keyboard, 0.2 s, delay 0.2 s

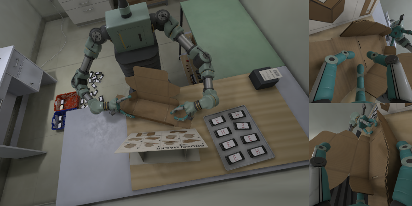R -261 849 409, 99 9 13, -9 100 -1, 142, tips 0 -85 145, 81 47 140, -80 46 141. L 14 896 335, -86 51 -9, -51 -86 -5, 35, tips 0 26 147, 22 -12 147, -22 -13 146. Base. Camera 1785, -12 90 42, 99 13 0

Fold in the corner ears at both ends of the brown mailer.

R> a4 r1 s1 L> a14 f4 w2 e2 l1 z77 thumb 0 13 0 index 11 -6 0 middle -11 -6 0
